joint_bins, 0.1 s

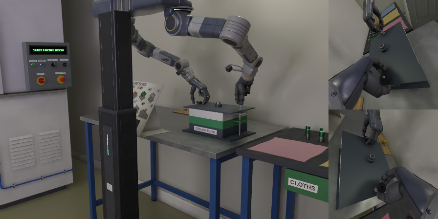R joints 88 78 -114 96 108 -41 -56, 404 -321 1044, 0 0 -100, 63 77 0, 23, tips 15 25 125, 24 64 126, 6 64 125, -10 43 56, -22 42 51. L joints 24 71 -114 95 57 -33 17, 399 -52 1016, -1 0 -100, -36 93 0, 46, tips 15 -16 124, 24 -78 125, 6 -77 125, -10 -40 66, -22 -39 59. Torso joints 791. Base. Camera -881 -1180 1270, 66 73 -17, 74 -67 -1

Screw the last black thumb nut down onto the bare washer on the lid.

127 127 128 127 128 128 127 22 128 128 128 128 128 128 128 128 128 128 128 128 128 128 128 128 128 128 128 128 128 128 122 128 128 128 128 128 128 128 128 128 128 128 128 128 128 128 128 128 128 128
